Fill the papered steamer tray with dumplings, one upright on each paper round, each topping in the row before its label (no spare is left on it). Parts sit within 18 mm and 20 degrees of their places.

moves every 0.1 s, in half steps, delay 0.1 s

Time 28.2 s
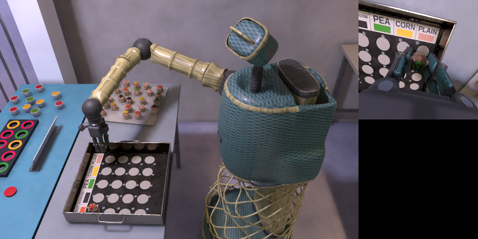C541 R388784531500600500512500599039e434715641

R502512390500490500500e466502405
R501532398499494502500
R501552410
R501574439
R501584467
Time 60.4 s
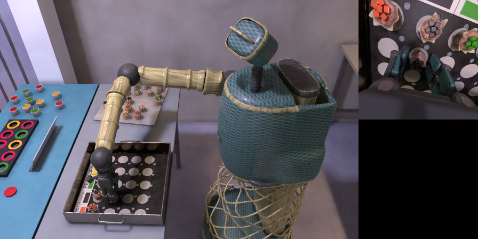C541 R404802484500600500507500600052e424721600

R501420540500508500500
R501440575500522500500e515468577
R502466602500532500503e519480600
R500488614500534500500
R500498614501534498500
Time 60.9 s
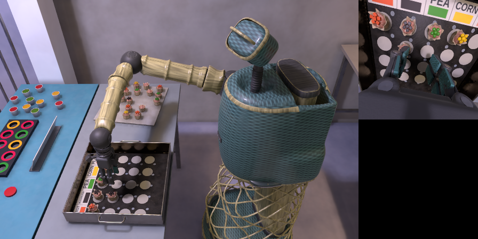C541 R405788501499600500523500597055e429713621

R502504615501536498500
R501502617501536498500
R501502617501536498500e539504604
R502502615501536498500
R502504615501534498500
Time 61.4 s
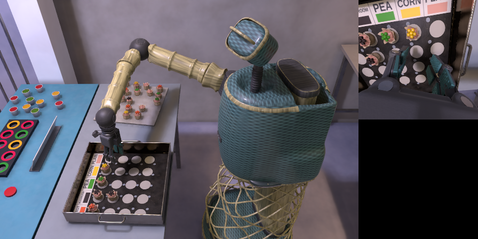C541 R405787532500600500554500584055e439713649

R502502615501534498500
R502502615500536500500
R500502614500536500500e561514593
R500502614501534498500e561518586
R499502615501534498500e565518581
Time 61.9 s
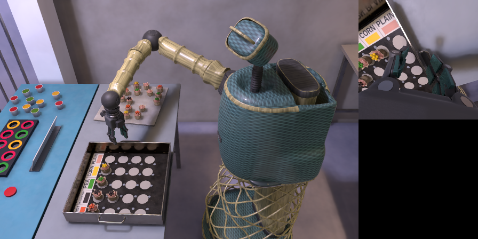C541 R405787563500600499578501563055e455715675

R500502614501534498500e569518580
R503500613503534500500e572520576
R502500615503536500500
R500502614500536500500
R500502614500534500500
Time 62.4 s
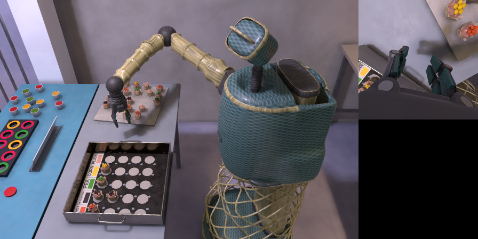C541 R406787594500600500594500534055e475721695

R500502614503534500500
R500502614503536500500
R502506612500536500500
R502512612500534500500
R501522597501528498500
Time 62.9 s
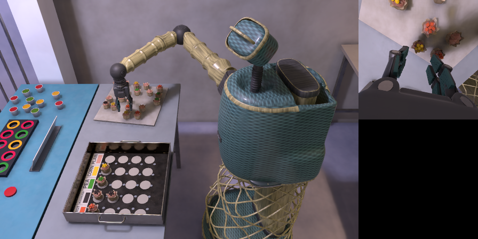C541 R406788625500600499600500502055e495729709

R500530567503520500500
R499526536503510500500
R500512513
hold
R501502498
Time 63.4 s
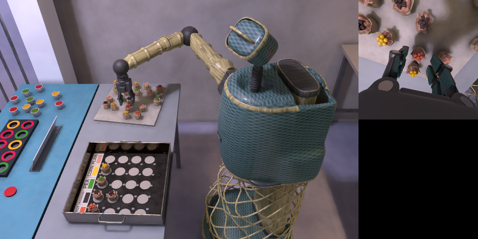C541 R406793638500600500599500490055e501732712

R501502498
R501516498500504500500
R500542497499512502500
R500558497500514500500
R501554498
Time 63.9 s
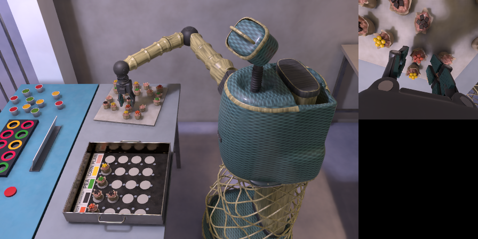C541 R406799638500600500599500484055e500733712

R500536497e497514500
R501522498e503510503
hold
R498502499
hold
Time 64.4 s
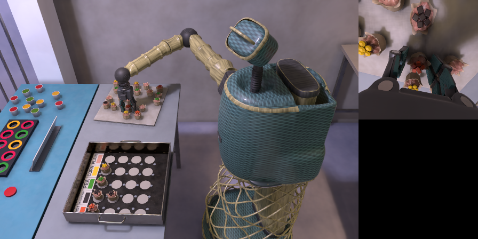C541 R406806638500600500598500483055e500734712

R501502498
R501502498500500500489
hold
hold
hold
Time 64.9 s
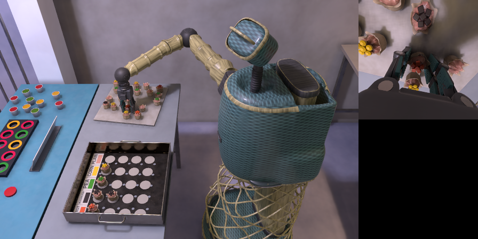C541 R406806638500600500598500483044e500734711

R500500500500500500497
hold
R501502498
hold
R501502498500500500497
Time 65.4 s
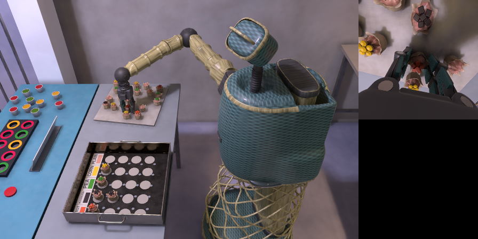C541 R406806638500600500598500483042e500734711

hold
hold
hold
hold
hold
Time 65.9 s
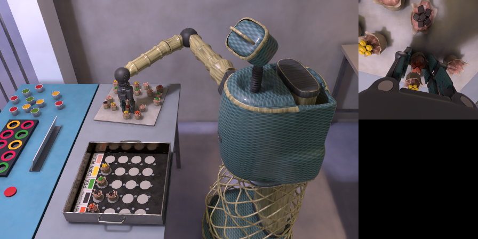C541 R406806638501600500598499483039e500734711

R501478498
R500452497
R501426486500496503500
R501416470502490501500
R501428439500482500500
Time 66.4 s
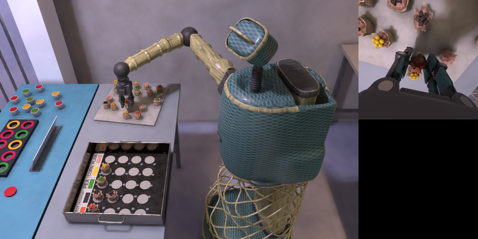C541 R406790633500600500599500488039e499731711

R498450408501474498500
R499472391501468498500e431470462
R498486385500466500500
R500498386500468500500
R498502385500468500500
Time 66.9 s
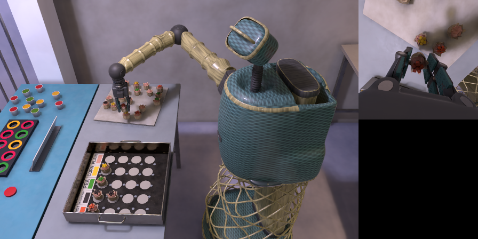C541 R406784608500600501599500514039e481723700

R499502383498468499500
R499502383497468500500
R498502385499468502500
R498500385500468500500e427482425
R498500385500468500500
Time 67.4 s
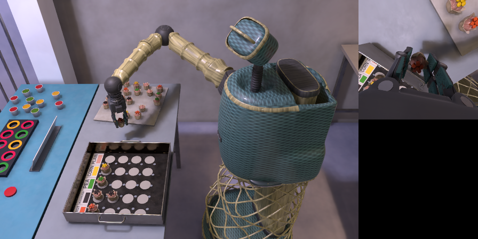C541 R405784574500600501589499545039e461715682

R500502386499468502500
R500502386499468502500
R498502385498468499500
R498502385498468499500e442492409
R498502385499468502500e445498406
